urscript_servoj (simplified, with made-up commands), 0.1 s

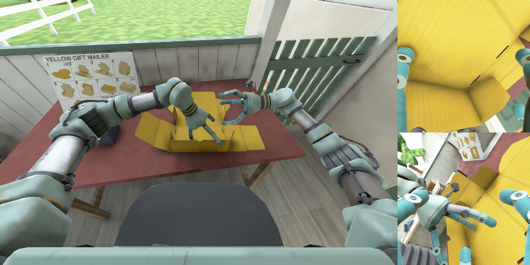R joints 55 40 -49 79 -67 74 -99, 568 -104 148, 8 98 -18, 10 -19 -98, 112, tips 0 -60 147, 53 30 147, -60 38 144. L joints 77 22 -79 98 -118 84 27, 490 -39 55, 1 -47 -88, 93 -33 18, 142, tips 0 82 146, 71 -39 148, -72 -44 145. Torso joints 259. Base. Head 0 49. Camera 97 1 513, 66 0 -75, 0 -100 0
right: servoj([0.9669, 0.7027, -0.8473, 1.3784, -1.1772, 1.2843, -1.7311])
right: rq_move(55)
right: set_thumb([0.000, -0.060, 0.147])
right: set_index([0.053, 0.030, 0.147])
right: set_middle([-0.060, 0.038, 0.144])
left: servoj([1.3501, 0.3852, -1.3816, 1.7017, -2.0540, 1.4604, 0.4694])
left: rq_move(0)
left: set_thumb([0.000, 0.082, 0.146])
left: set_index([0.071, -0.039, 0.148])
left: set_middle([-0.072, -0.044, 0.145])
set_torso([0.259])
set_base([0.000, 0.000, 0.0000])
set_head([0.0003, 0.8515])

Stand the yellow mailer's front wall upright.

right: servoj([1.0480, 0.5812, -0.8805, 1.1189, -1.1997, 1.2909, -1.6940])
right: rq_move(68)
right: set_middle([-0.052, 0.031, 0.147])
left: servoj([1.3124, 0.4033, -1.3736, 1.7016, -2.0557, 1.4303, 0.4704])
left: rq_move(1)
left: set_thumb([0.000, 0.082, 0.147])
left: set_index([0.093, -0.053, 0.133])
left: set_middle([-0.069, -0.036, 0.148])
set_base([0.000, 0.000, 0.0001])
set_head([-0.0002, 0.8493])
